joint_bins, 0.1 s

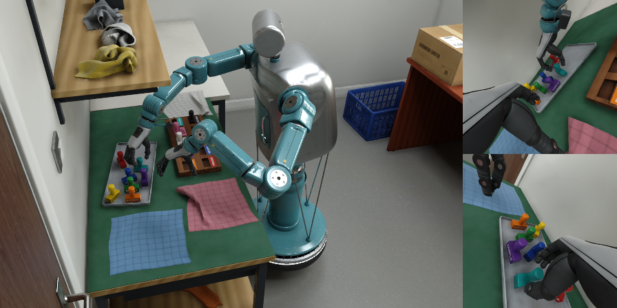R joints 101 -8 -98 42 -100 49 -156, 674 90 864, 0 0 -100, 85 53 0, 44, tips 15 18 124, 21 76 126, 4 76 126. L joints 60 52 -31 114 59 -86 22, 548 265 917, 0 0 -100, -94 33 1, 96, tips 15 12 123, 21 -106 124, 4 -106 125. Torso joints 204. Base. Camera 660 1445 1901, -20 -77 -61, -97 25 1

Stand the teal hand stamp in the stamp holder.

128 128 128 128 128 128 128 110 128 130 128 128 126 128 128 126 128 128 128 128 128 128 128 128 255 128 128 128 128 128 128 128 128 128 128 128 128 128
